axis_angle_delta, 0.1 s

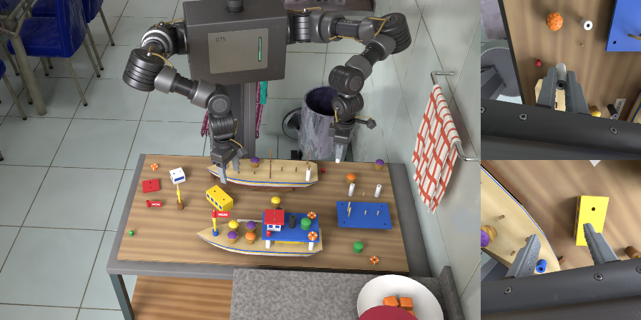R 515 -93 116, 12 8 -99, 73 -68 3, 61. L 528 275 162, 0 0 -100, 90 -44 0, 13. Base. Camera 1683 -233 1328, -71 11 -70, 16 99 -1

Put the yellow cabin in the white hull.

right position: 2.3 -2.9 -1.4; rotation: 0.24 -0.14 -0.96 9.4
left position: -2.9 -3.5 1.3; rotation: -0.06 0.02 -1.00 9.5; gripper: 0.0
base: 0.0 0.0 0.0
